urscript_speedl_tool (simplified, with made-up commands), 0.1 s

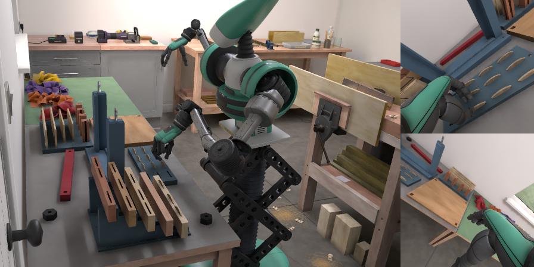R -100 436 2077, 0 100 0, -93 0 -36, 96, tips 15 -12 123, 21 106 124, 4 106 125, -13 107 122, -28 104 102. L -104 676 1471, 0 100 0, 92 0 38, 13, tips 15 -33 125, 23 -61 125, 6 -60 125, -10 -40 66, -21 -39 60. Base. Camera 737, 2 36 93, 100 -6 0

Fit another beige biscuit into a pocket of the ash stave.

right: speedl(in_tool([0.000, 0.000, 0.000, 0.00, 0.00, 0.00]), a=5)
right: rq_move(0)
right: set_thumb([0.000, 0.000, 0.000])
right: set_index([0.000, 0.000, 0.000])
right: set_middle([0.000, 0.000, 0.000])
right: set_ring([0.000, 0.000, 0.000])
right: set_little([0.000, 0.000, 0.000])
left: speedl(in_tool([-0.002, 0.001, 0.067, 0.00, 0.00, 0.00]), a=5)
left: rq_move(221)
left: set_thumb([0.000, 0.000, 0.000])
left: set_index([0.000, 0.000, 0.000])
left: set_middle([0.000, 0.000, 0.000])
left: set_ring([0.000, 0.000, 0.000])
left: set_little([0.000, 0.000, 0.000])
set_base([0.000, 0.000, 0.00])
